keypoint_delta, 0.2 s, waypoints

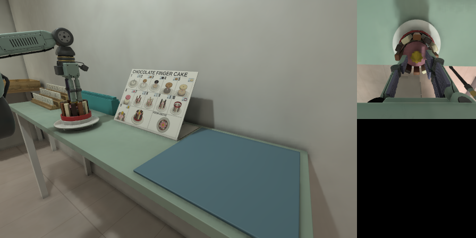R -479 150 747, 0 100 0, 82 0 -57, 42. Base. Camera 295, 1 32 95, 100 -2 0

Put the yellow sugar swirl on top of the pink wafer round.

R502459492500500500500500500
